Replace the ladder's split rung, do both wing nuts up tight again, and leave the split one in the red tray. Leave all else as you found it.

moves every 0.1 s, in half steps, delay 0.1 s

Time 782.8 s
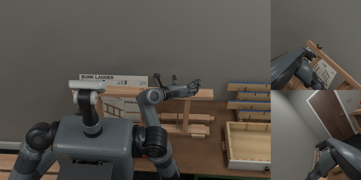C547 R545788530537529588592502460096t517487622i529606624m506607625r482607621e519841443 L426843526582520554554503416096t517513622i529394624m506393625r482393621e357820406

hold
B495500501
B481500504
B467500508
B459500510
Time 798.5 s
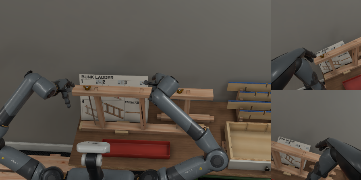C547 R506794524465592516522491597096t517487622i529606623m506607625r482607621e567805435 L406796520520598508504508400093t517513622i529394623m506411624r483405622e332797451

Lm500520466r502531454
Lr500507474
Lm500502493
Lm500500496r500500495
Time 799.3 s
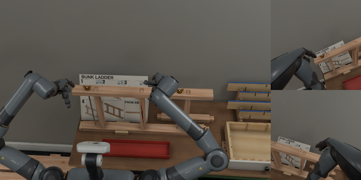C547 R506794524465592516522491597096t517487622i529606623m506604625r482606621e567805435 L406796520520598508504508400071t517513622i529395624m506456575r487460567e332797451

Rm500456456r504445454
Rm500480466r502470452
Rr500492473
Rm500498493
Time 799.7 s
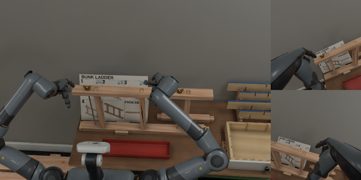C547 R506794524465592516522491597071t517487622i529605624m506545583r487541579e567805435 L406796520520598508504508400071t517513622i529395624m506456575r487460567e332797451

Rm500500496r500500495
R500504504t500505501i499493501m500500497 L501502507t500495501i499510501
R505512515498498499500 L504508521499500502500t500490502i499515502
R508526534496496498500t500504501 L510518543498498506500t500490501i499515501
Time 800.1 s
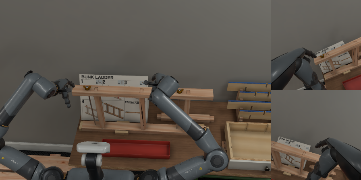C547 R506795524465592516522491597069t517488622i529603624m506544576r487540568e567805435 L406796521520598508504508400068t517512622i529398624m506456575r487460567e332797452

R514542556496494500500t500504501 L518530570496496509500t500488500i499513500
R518554572494492500500 L523540590495494513500t500488500i499511500
R519558579494492500500 L527542598495494513500t500487500i500505500
R519562579494492500500 L527542598495494513500t500493500i500504500
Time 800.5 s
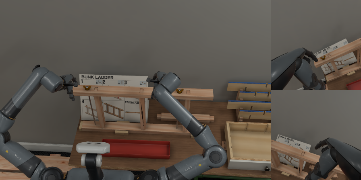C547 R508802535465593511518495598060t517494624i528598625m506544575r487540567e566808441 L409802534513599506506505400044t517497623i527417625m506456575r487460567e338795462

R518560577494490498500 L523542596495492513500t500495500e558488563
R517558570496492498500 L521542591495492511500t500501500i500501500e558492554
R513558557496494498500 L519542579498494510500t500494500i499507499m500500499r500500499
R509554541498496499500 L515546558499496508500t500501500i500501500m500500499
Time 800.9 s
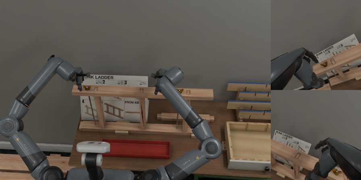C547 R512815551465594504511500599060t517495624i528598625m506544575r487540567e564813452 L413811555504600501511500401034t517489624i527420625m506456575r487460567e350793476

R505548519500498500500 L507546531500498504500t500497500i500503500
R501538503 L502540510t499500500i500497500m500500501
R499524497 L500528500t500499500r500500501
R499514497500500500500 L499516497
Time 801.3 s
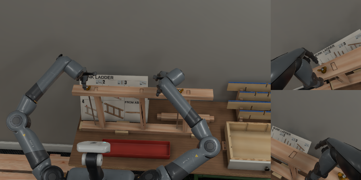C547 R514826557465594502508501600060t517495624i528598625m506544575r487540567e563817455 L416821564500600499512499401031t517487624i526423625m506456574r487460566e355795481

L500508500500500500500
hold
hold
hold
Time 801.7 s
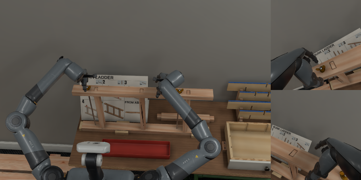C547 R513828557465594502508501600060t517495624i528598625m506544575r487540567e564817454 L415824564500600500513500401032t517487624i526421625m506456575r487460567e354796481

hold
R500504500t500502500i500496501
R500512500t500504500i500493501
R500522500t500504500
R500528500t500504500i500496500e506504492
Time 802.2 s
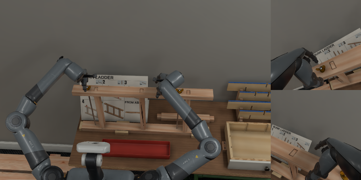C547 R513829557465594502508501600056t517497624i528594625m506544575r487540567e564818454 L415824564500600500512500401032t517487624i526421625m506456575r487460567e354796481

R499528502t500504500i500497500e504500491
R500524500t500504500i500497500 L498500499
R498514499t500504500i500497500
R500506500i500497500
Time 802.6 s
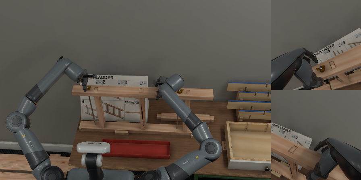C547 R513835557465594502508501600048t517502624i527589625m506544575r487540567e565818452 L415824564500600500512500401032t517487624i526421625m506456575r487460567e354796481

R500502500t500503500i500497500
Rt500503500i500497500
Ri500497500
Rt500503500i500497500
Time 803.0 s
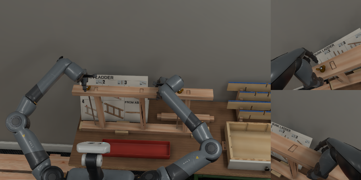C547 R513836557465594502509501600041t517506624i527585625m506544575r487540567e565818452 L415824564500600500512500401032t517487624i526421625m506456575r487460567e354796481

Ri500497500
Rt499502500i499496500
Rt499502500i500501500
hold
Rt500502500
Rt500502500
Rt500502500i500501500
Rt500503500
Ri500501500
Rt500502500i500501500
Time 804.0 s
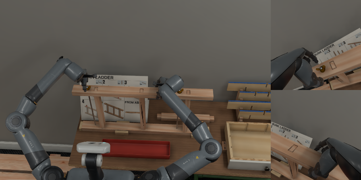C547 R513836557465594502509501600036t517512624i527586625m506544575r487540567e565818452 L415824564500600500512500401032t517487624i526421625m506456575r487460567e354796481

Rt500498500
Rt500506499i499492499m500500499r500500499
Rt501518498i498481498m500500497r500500497
Rt502530494i498471494
Rt503531493i498470494m500500497r500500497 L502514501
Rt503534492i497468492m500500497r500500497 L504530500
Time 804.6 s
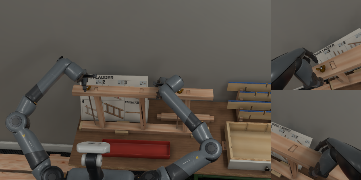C547 R513836557465594502509501600032t516515624i527582625m506544572r487540564e565818452 L415824564500600500512500401032t517487624i526421625m506456575r487460567e354796481

Ri497467492m500500497r500500497 L502534501
Rm500500497r500500497 L498526499
Rt503533491m500500497r500500497 L487516495
L474506489
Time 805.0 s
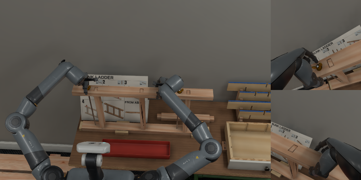C547 R513836557465594502509501600031t516515624i527581625m506544569r487540560e565818452 L415830563500600500512500401032t517487624i526421625m506456575r487460567e353798481

Rm500500497r500501498 L472500478
L478498469
L495498465
Rm500501498r500501499 L511498463
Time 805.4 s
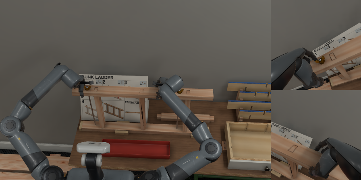C547 R513836557465594502509501600032t516514624i527581625m506544565r487541558e565818452 L410831559500600500512500401034t517487624i527416625m506456575r487460567e347798477

L527498472i500506500
L537498483i499507500
Rr500501499 L541500500e525486517
L539500516i500505500
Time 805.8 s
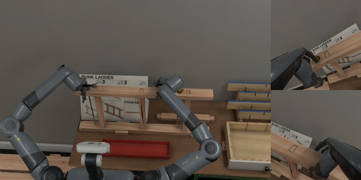C547 R513836557465594502509501600032t516515623i527581625m506545564r487542557e565818452 L416830554500600500513500401032t517487624i526421625m506456575r487460567e348797476

L527502529
L512504540i500499501
L492504540i500496501
L475502533i501494501
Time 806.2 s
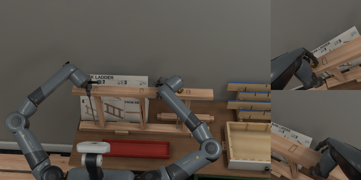C547 R513836557465594502509501600032t516515623i527582625m506545564r486543557e565818452 L420830560500600500513500401029t517487624i526426625m506456575r487460567e353796481

L464500518i501494500
L460500503i501495500
L463500485
L473500471i500498500
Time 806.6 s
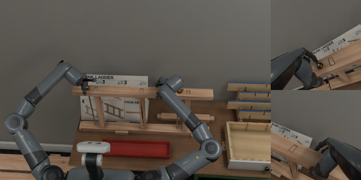C547 R513836557465594502509501600032t516515623i527581625m506545564r486543557e565818452 L413830563500600500512500401032t517487624i527419625m506456575r487460567e351798480

L489498463i500500499
L505498461i500502499
L522498468i500505499
L535498478i500507500
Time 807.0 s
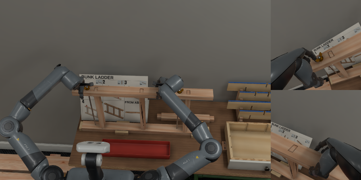C547 R513836557465594502509501600032t516515623i527581625m506545564r486543557e565818452 L411830555500600500513500401035t517487624i527415625m506456575r487460567e346798476

L541498495i499507500
Rt505533492 L544498509i500506500
L533500525
L520504536
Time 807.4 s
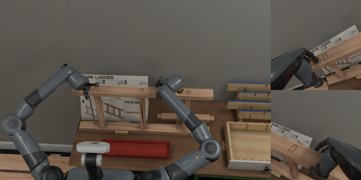C547 R513836557465594502509501600032t516515623i527581625m506545564r486543557e565818452 L419829555500600500513500401030t517487624i526424624m506456575r487460567e350796478

R500500500 L500504541i500498500
L480504537i500496501
R500500500 L467502523i501495501
L459500509i501495501
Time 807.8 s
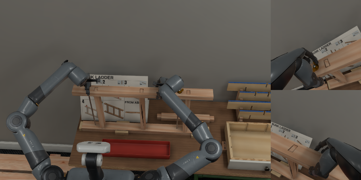C547 R513836557465594502509501600032t517515624i527581625m506545564r486543557e565818452 L418830563500600500512500401030t517487624i526424625m506456575r487460567e354797482

L463500491i501495500
L469500476
L481498466
L499498461i500502500e485492479
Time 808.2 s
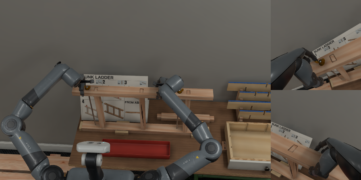C547 R513836557465594502509501600032t517515624i527581625m506545564r486543557e565818452 L411830560500600500512500401034t517487624i527416625m506456575r487460567e348798478

L518498466i500504500e498488488
L531498478i500506500
L527500487i499507500
hold
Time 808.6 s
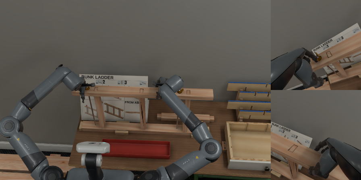C547 R513836557465594502509501600032t516515623i527581625m506545564r486543557e565818452 L413830554500600500513500401033t517487624i527418625m506456575r487460567e347797476

Li500504500
hold
hold
L516500504
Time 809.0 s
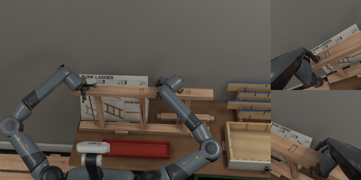C547 R513836557465594502509501600032t516515624i527581625m506545564r486543557e565818452 L414830554500600500513500401031t517487624i526421625m506456575r487460567e348797476

L530500510
L533500520
L526502530
L508502538i500497500
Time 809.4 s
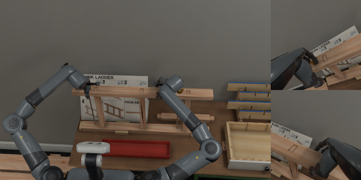C547 R513836557465594502509501600032t516515623i527582625m506545564r486543557e565818452 L419829557500600500513500401029t517487624i526425625m506456575r487460567e351796479

L487502538i501495500
R500498500500498500500 L471500527i501494500
L462500514
L462500497i501496500
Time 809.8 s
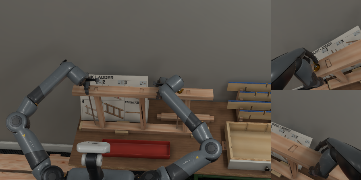C547 R513836557465594502509501600032t517515624i527581625m506545564r486543557e565818452 L416830563500600500512500401031t517487624i526422625m506456575r487460567e353797481

L465500479
L479498467
L492498462
L511498463i500503500
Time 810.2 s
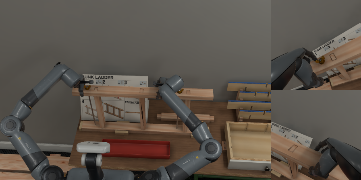C547 R513836557465594502509501600032t517515624i527581625m506545564r486543557e565818452 L411830559500600500512500401034t517487624i527416625m506456575r487460567e348798477

L526498469i500505500
L537498483i500507500
L542498498i499507500
R500500500 L541500515
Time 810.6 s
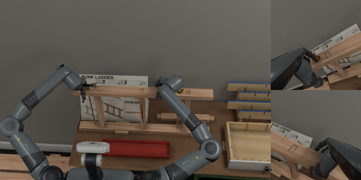C547 R513836557465594502509501600032t516515624i527581625m506545564r486543557e565818452 L415830554500600500513500401033t517487624i527419625m506456575r487460567e347797476

L532500528i500503500
R500500500 L515504537
L494504541i500497500
L474502532
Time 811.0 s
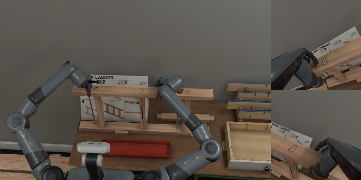C547 R513836557465594502509501600032t517515624i527581625m506545564r486543557e565818452 L420829560500600500513500401029t517487624i526426625m506456575r487460567e353797481

L464500520i501495500
L461498501e479498483
L462498487i501496500
L473498471i500498500
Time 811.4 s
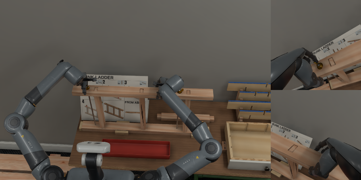C547 R513836557465594502509501600032t517515624i527581625m506545564r486543557e565818452 L413829563500600500512500401032t517487624i527420625m506456575r487460567e351798480

L487500462
L505498461i500502500
L520498467i500502500
L534498481i500502500
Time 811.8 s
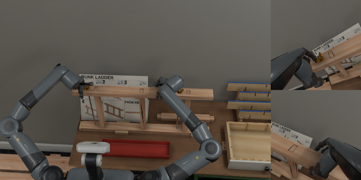C547 R513836557465594502509501600032t517515624i527581625m506545564r486543557e565818452 L411829555500600500513500401033t517487624i527419625m506456575r487460567e346797476

L539500495
L537500511
L529500525
L514500534
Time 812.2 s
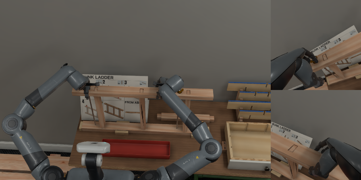C547 R513836557465594502509501600032t517515624i527581625m506545564r486543557e565818452 L419829556500600500513500401032t517487624i527420625m506456575r487460567e350796478

L498500536
L483498532
L471500523
L465500505
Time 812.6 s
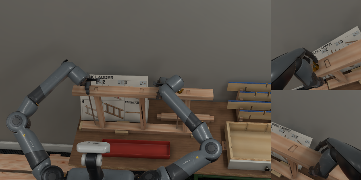C547 R513836557465594502509501600032t517515624i527581625m506545564r486543557e565818452 L418829563500600499512499401032t517487624i527420625m506456575r487460567e354797482

L465498490
L477498488
hold
L501500498
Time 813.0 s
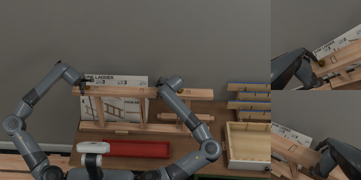C547 R513836557465594502509501600032t517515624i527581625m506545564r486543557e565818452 L411829562500600500512500401032t517487624i527420625m506456575r487460567e349798479

hold
hold
hold
L500492500
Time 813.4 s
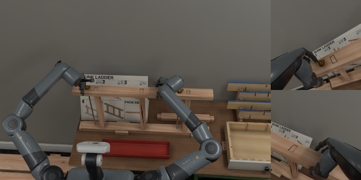C547 R513836557465594502509501600032t517515624i527581625m506545564r486543557e565818452 L412829562500600500512500401032t517487624i527420625m506456575r487460567e349798479

L502482501
L505472504500504500500
L509466510500508500500
L516468518500514500500
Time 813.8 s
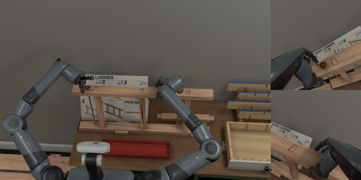C547 R513836557465594502509501600032t517515624i527581625m506545564r486543557e565818452 L412825562500600500510500401032t517487624i527420625m506456575r487460567e350797479

L522476524500518500500
L521486522502518501500
L515492515502512501500
L506494507500506500500
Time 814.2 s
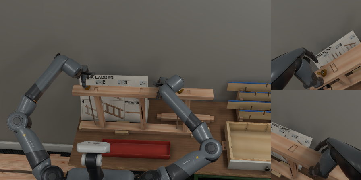C547 R513836557465594502509501600032t517515624i527581625m506545564r486543557e565818452 L416820567499600500498500400032t517487624i527420625m506456575r487460567e355797482

hold
L500500500
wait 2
Lt500503501i500496501m500500504
Lt500511501i501490501m500495521
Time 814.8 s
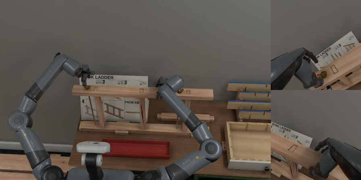C547 R513836557465594502509501600032t517515624i527581625m506545564r486543557e565818452 L417820568499600500497500400032t517487624i527420625m506456575r487460567e356797483

Lt500519500i502481500m500473542
Lt500521498i502481499m500448543
Lt500515497m500448525
Li501492498m500463507
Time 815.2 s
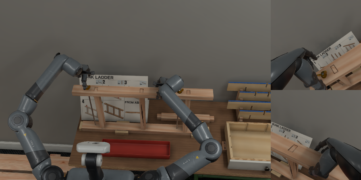C547 R513836557465594502509501600032t517515624i527581625m506545564r486543557e565818452 L417820568499600500497500400072t517505624i528401625m506432618r487460567e356797483

Lm500482500
hold
hold
Lt500498501i500501500
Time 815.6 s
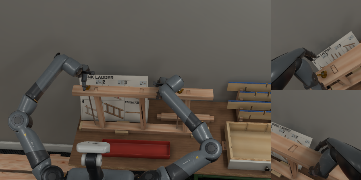C547 R513836557465594502509501600032t517515624i527581625m506545564r486543557e565818452 L417820568499600500497500400096t517513622i529394623m506394625r487460567e356797483

L501502498t500488502i499506502m500506500
L501506498t500482502i499511501m500512500
L501510498i499514501m500511500
L501516498t500490500i499511500m500511500
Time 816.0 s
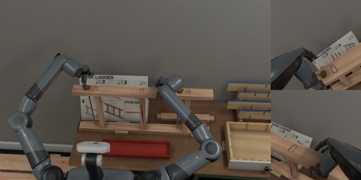C547 R513836557465594502509501600032t517515624i527581625m506545564r486543557e565818452 L417821567499600500497500400080t517499624i528403625m506402625r487460567e355797483

L499518497t500490500i499510500m500511500e493498495
L499520497t500487500i499510500m500512500
L501520498t500487500i499510500m500512500
L500522500i499510500m500512500
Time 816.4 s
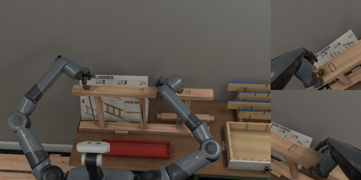C547 R513836557465594502509501600032t517515624i527581625m506545564r486543557e565818452 L417825567499600500497500400052t517485624i527417625m506416625r487460567e354797482

L500520500t500498500i500505500m500507500
L500520500t500498500i499506500m500506500
L500516500t500498499i500503499m500502499r500500499
L500510500t501488497i499508498m500506498r500500497
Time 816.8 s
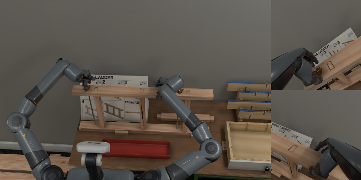C547 R513836557465594502509501600032t517515624i527581625m506545564r486543557e565818452 L417829567499600500497500400037t517480624i526425625m506426625r487460567e353799482

Lt500500499i500501500m500501500r500500499
Lt500503501r500500501
Li500498501m500499501
hold
